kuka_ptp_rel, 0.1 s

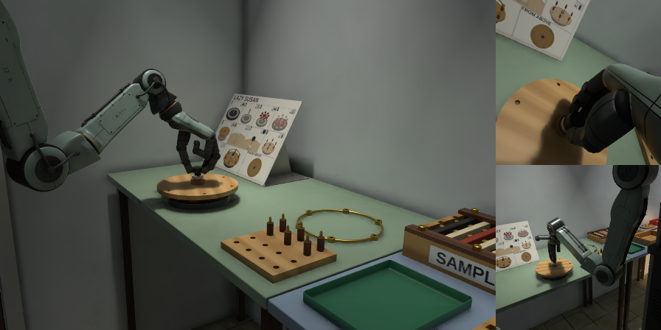R joints -13 7 117 -22 -93 31, 582 49 97, 0 0 -100, 90 -44 0, 22, tips 16 33 148, 31 73 149, 8 74 150, -14 52 68. Torso joints 610. Base. Camera -20 -947 380, 60 77 -23, 79 -62 1

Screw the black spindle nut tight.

GRIP(8.9)
SET_thumb({thumb_x -3.0, thumb_y -7.1, thumb_z 1.0})
SET_index({index_x 1.0, index_y 4.1, index_z 1.0})
SET_middle({middle_x -0.8, middle_y 3.1, middle_z 1.0})
